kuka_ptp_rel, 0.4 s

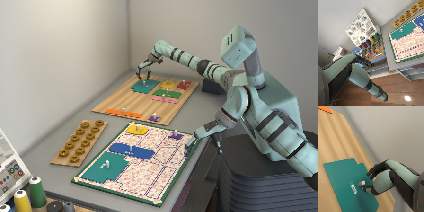R joints 22 80 26 53 104 -86 -1, 484 -725 58, -1 0 -100, 98 -18 -1, 27, tips 13 20 105, 20 59 106, 5 59 105. L joints -1 96 63 122 135 -115 76, 418 372 257, 0 0 -100, -100 0 0, 81, tips 13 10 103, 18 -89 104, 3 -90 105. Torso joints 106. Base. Camera 683 1300 885, -12 -89 -44, -99 14 0

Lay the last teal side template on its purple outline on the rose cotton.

R: PTP_REL {A1 -1.28, A2 -1.82, A3 0.64, A4 0.63, A5 -1.26, A6 2.20, A7 -1.32}
R: GRIP(17.6)
R: SET_thumb({thumb_x -0.1, thumb_y 6.2, thumb_z 0.0})
R: SET_index({index_x 0.0, index_y -5.8, index_z 0.0})
R: SET_middle({middle_x 0.0, middle_y -4.5, middle_z -0.1})
